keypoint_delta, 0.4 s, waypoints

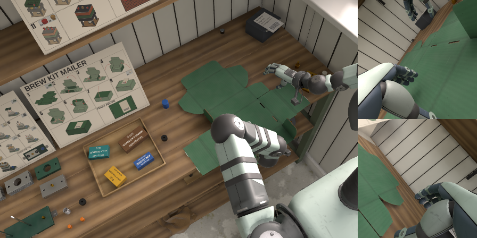R 240 1092 806, -37 86 35, -60 -51 62, 64, tips 13 1 105, 18 78 106, 4 78 105, -10 78 102. L 145 1158 586, -7 95 30, 19 31 -93, 81, tips 12 8 104, 17 -87 105, 3 -87 105, -10 -89 102. Base. Camera 2030, -11 85 51, 99 13 0

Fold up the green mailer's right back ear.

R500539548452482525455461485t500502500i500497500m500497500r500499500 L501513499499498506499501497t502502500i500499500m500499500r500499500 B501501500
